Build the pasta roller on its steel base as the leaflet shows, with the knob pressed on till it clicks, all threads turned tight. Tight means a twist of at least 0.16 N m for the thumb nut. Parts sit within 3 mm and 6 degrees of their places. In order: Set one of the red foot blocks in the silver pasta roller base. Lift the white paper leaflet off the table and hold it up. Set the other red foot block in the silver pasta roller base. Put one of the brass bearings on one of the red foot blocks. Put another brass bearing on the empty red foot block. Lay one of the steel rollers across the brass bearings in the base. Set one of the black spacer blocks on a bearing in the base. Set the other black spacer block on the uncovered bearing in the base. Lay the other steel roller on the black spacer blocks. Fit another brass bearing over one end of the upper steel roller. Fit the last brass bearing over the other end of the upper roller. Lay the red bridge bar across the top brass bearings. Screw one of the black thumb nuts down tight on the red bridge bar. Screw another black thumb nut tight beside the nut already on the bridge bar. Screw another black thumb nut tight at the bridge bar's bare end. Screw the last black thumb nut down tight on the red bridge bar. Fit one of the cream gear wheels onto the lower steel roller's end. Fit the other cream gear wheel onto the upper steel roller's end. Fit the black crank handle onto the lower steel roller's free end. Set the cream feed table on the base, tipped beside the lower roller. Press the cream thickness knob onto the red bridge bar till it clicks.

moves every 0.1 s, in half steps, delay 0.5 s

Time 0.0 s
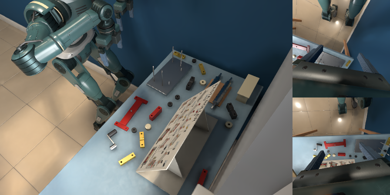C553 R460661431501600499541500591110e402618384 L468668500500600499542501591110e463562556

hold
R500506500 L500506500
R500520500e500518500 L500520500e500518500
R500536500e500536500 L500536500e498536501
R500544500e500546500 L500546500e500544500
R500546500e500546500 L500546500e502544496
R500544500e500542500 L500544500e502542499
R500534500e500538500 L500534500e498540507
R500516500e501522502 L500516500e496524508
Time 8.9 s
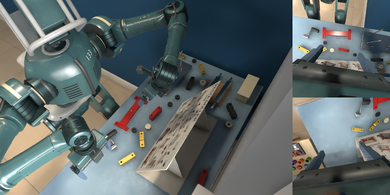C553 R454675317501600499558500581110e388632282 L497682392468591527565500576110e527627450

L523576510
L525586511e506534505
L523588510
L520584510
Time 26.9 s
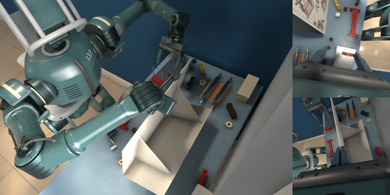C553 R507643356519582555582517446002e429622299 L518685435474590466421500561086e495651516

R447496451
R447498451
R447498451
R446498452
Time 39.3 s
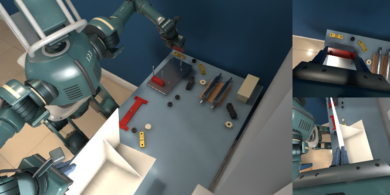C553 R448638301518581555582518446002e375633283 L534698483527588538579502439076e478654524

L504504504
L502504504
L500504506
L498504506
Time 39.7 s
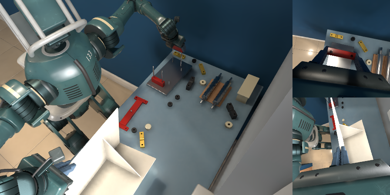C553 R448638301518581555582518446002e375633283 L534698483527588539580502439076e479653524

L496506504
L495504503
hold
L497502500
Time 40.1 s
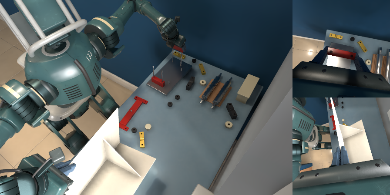C553 R448638301518581555582518446002e375633283 L535697483527588538579502439076e478653524

L497500497
L498500496
L500500494
hold
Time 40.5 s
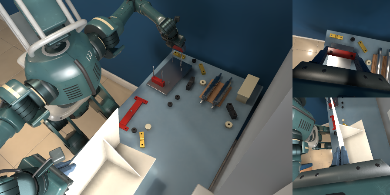C553 R448638301518581555582518446002e375633283 L535698484527588538580502439076e478653525

L500502497
L500512497
L500522497
L500516497
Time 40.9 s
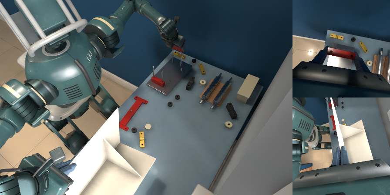C553 R448638301518581555582518446002e375633283 L534698484527588539580503440076e478653524

L498506496
hold
hold
hold
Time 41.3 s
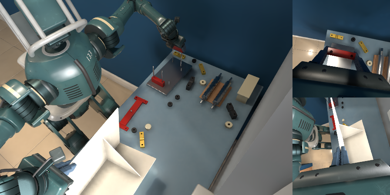C553 R448638301518581555582518446002e375633283 L535701484527588539580503440076e478653524

L501504496
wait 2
L501508496
L501514496
L501520496
L500530497
L500550500493500502500e492504501
R504498501500500500500 L499572501489500503500e482510505
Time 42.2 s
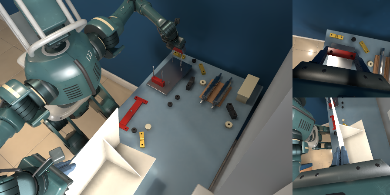C553 R448638301518581555582518446002e375633283 L535701484527588539580502440076e478653524

R506498502 L499588501490500502500
L499566499
L500564500
L501566499
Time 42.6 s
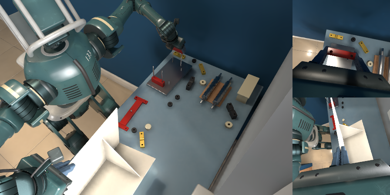C553 R447638301519581555582518446002e375633283 L535703484528588538579501439076e477653525

L500554500
L500538500
L500520500
hold
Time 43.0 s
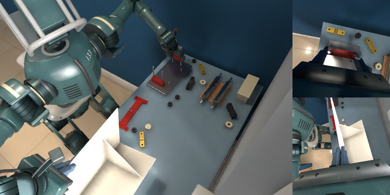C553 R448638301519581555582518446002e375633283 L535722484527590534579499439076e478653524

hold
hold
L500506503
L500496503
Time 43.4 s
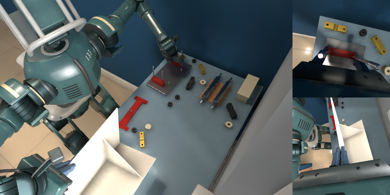C553 R448638301519581555583517446002e375633283 L535727484528589535580499439076e481651523

L500494503
Le493508502
L501502501
L501510501
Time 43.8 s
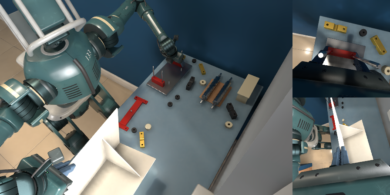C553 R448638301519581555582518446002e375633283 L535727484527590535579499439076e481652523

L501510501
hold
L500512500
L500516500
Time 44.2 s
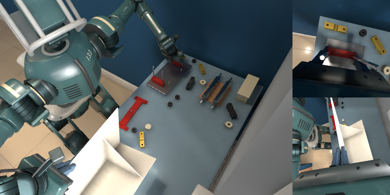C553 R448638301519581555582518446002e375633283 L535727485527590534579499439076e480653524

hold
hold
L499518499
hold
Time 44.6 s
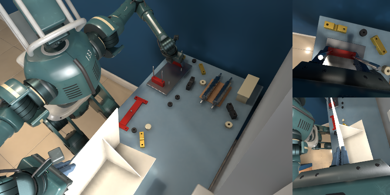C553 R448638301519581555583518446002e375633283 L535727484527590535580499439076e480652524

hold
L500506503
L502496504
L502494504
hold
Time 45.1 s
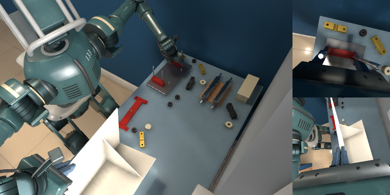C553 R448638301519581555583517446002e375633283 L535727484528589535580499439076e481652523

L503504503
L503510503
L503508503
L503508503
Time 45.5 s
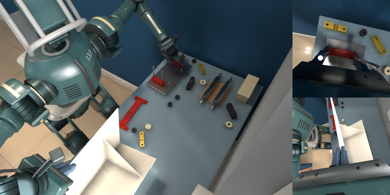C553 R448638301518581555582518446002e375633283 L535727485527590534579499439076e479653524

L501512501
L500516500
hold
hold
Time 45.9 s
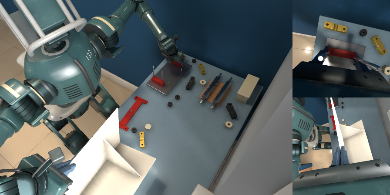C553 R448638301519581555582518446002e375633283 L535727485527590534579499439076e480652524

L500506503
L503496505
L503494505
hold
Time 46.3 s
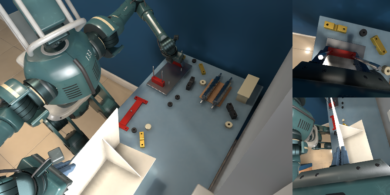C553 R448638301519581555583517446002e375633283 L535727484528589535580499439076e481652523

L503504505
L503510505
L504510504
hold
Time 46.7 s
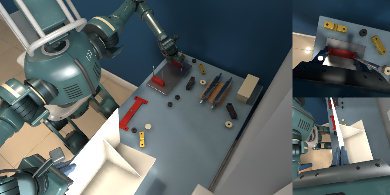C553 R448638301518581555582518446002e375633283 L535727485527590534579499439076e480652524

L501512501
L500516500
hold
hold
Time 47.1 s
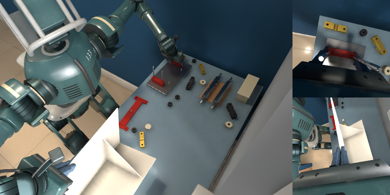C553 R448638301519581555583518446002e375633283 L535727485527590534579499439076e480652524

L500510500
L500506500499500501511
L500504500
hold
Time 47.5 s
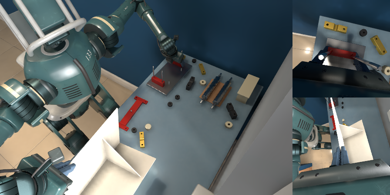C553 R448638301519581555583517446002e375633283 L535727485528590535579499439076e481652523

hold
R503498503 L499496499
R518494516 L494480492
R536488532 L491458484
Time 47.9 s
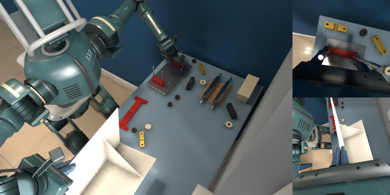C553 R448638301518581555582518446002e375633283 L535728485527590535579499439087e481652523

R547486544 L488440471e499506501
R553486549 L490428459e512510495
R555486549 L494422452
R555488549 L498422448
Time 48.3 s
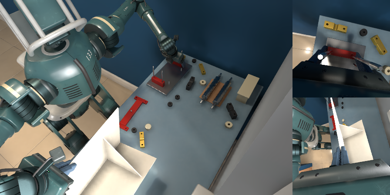C553 R450638303519581555582518446002e376632283 L535726484527590534579499439087e480652524

R555490549 L499424443
R555488549 L501424442
R555492549 L501426445
R554496551e551480515 L501432450
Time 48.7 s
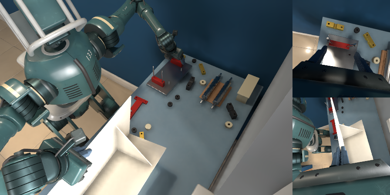C553 R463634314519581555583518446002e386628283 L533708474527590534579499439087e483653522

R554502551e549482517 L502446459
R555504549e551486518 L501462472
R555512549 L500482484
R554516551 L501496496
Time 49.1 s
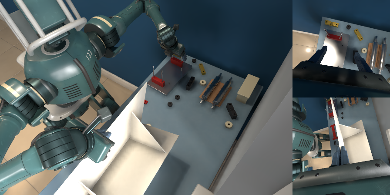C553 R474633324519581555582517446002e398625285 L533693463527590534579499439087e496650516

R553520549
R552524546
R551530545
R549534544
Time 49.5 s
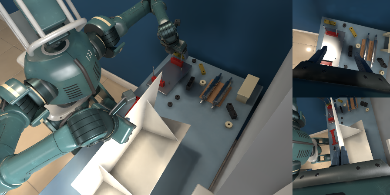C553 R487635336519581555583517446002e409622289 L533684456527590534579499439087e503646510

R547534544
R547534544
R549534544e543504530
R549536544
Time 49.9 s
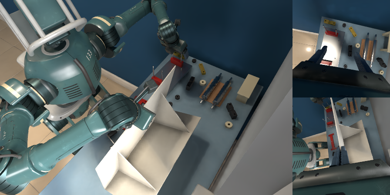C553 R498640346519581555583517446002e421622293 L533685456527590534579499439087e503646510

R548536542
R546536541 L500498500
R537536533
R525532523
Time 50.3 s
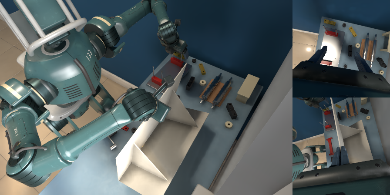C553 R509648356519581555583517446002e431624299 L533685456527590534579499439087e503646510

R513518512
hold
hold
hold
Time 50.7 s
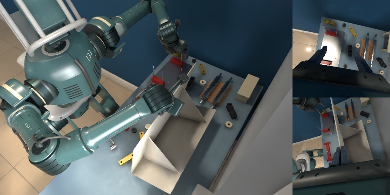C553 R518657364519581555583517447002e440627306 L533684456527590534579499439087e503647510

hold
hold
R499498499
hold
hold
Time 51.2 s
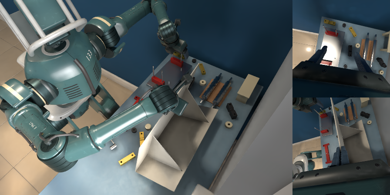C553 R520659366519581555583517446002e441629308 L533684456527590534579499439087e503647510

hold
R500506503
R500514503
R500518506
R502516504500500500510
R500510503
hold
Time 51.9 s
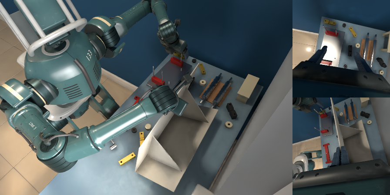C553 R520660366519581555583517446002e441629307 L533684456527590534579499439087e503647510

hold
R501500499
R512502492499500499500
R525504484497500497504
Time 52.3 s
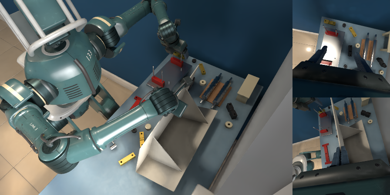C553 R520663367519581555583517446011e442630307 L533684456527590534579499439087e503647510

R536510478497502495500
R542514473495500493504
R545518470495500493500
R546520472497500492505
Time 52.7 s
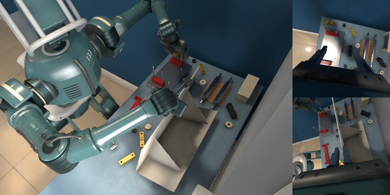C553 R521663366519582555583516446012e442631308 L533684456527590534579499439087e503647510

R542520473497500492500
R537518477495500493508
R529516483496502496500
R520512486498502496511
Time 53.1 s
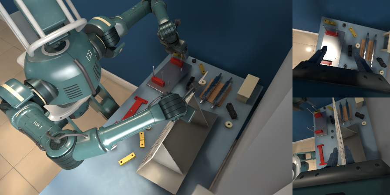C553 R531667360523582552583511446025e446633312 L533684456527590534579499439087e503647510

R514508491498500496500
R508506494
R504504498
hold
